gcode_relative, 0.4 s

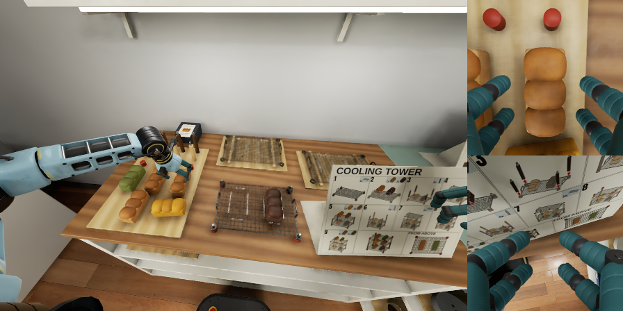R 352 -481 1082, 17 -4 -99, -21 -98 0, 27, tips 19 -22 131, 19 21 131, -19 21 131, -19 -21 131. L 512 275 940, 27 0 -96, -1 -100 0, 64, tips 19 40 131, 19 -40 131, -19 -40 131, -19 40 131. Base. Head 6 44. Camera 135 8 1431, 72 8 -69, 10 -99 0

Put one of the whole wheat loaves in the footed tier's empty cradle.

T1 G91 G1 X0.0 Y0.0 Z0.0 A0.0 B0.0 C0.0 S26.4
T2 G91 G1 X-0.1 Y-0.3 Z-1.7 A0.0 B0.0 C0.0 S64.7
